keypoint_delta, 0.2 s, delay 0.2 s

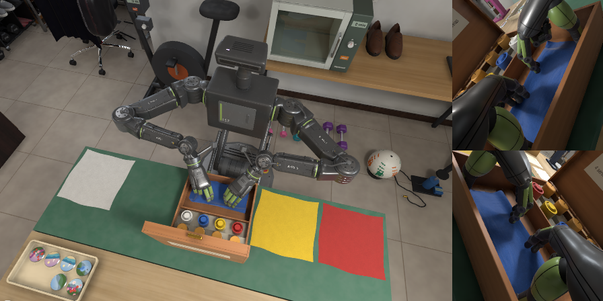R -73 1076 485, 5 99 -11, 41 -12 -90, 79, tips 15 -2 124, 23 92 126, 7 91 125, -10 40 66, -22 39 59. L 51 1076 464, -10 99 -8, 78 13 62, 78, tips 15 1 124, 21 -92 126, 4 -92 125, -13 -93 122, -28 -92 108. Base. Camera 1864, 1 84 54, 100 -1 0

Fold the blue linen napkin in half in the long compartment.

R500502501503499495498500504t500503500i500500500m500501500r500500500l501500500 L500500502503501502496499496t501501500i500500500m500500500r500500500l500498499 B500500500
